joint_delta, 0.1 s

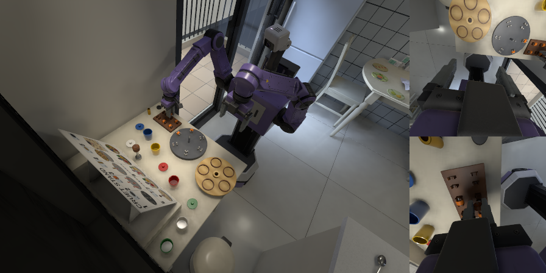R joints 163 11 -2 104 7 -69 105, 483 -304 56, 0 0 -100, -100 -9 0, 19. L joints 157 -1 35 53 39 -136 80, 482 82 323, 0 0 -100, 0 -100 0, 94. Torso joints 514. Base. Camera 1000 298 885, -52 -33 -79, -67 73 14

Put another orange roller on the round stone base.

R450494591406507424432481 L499500500499500500500500
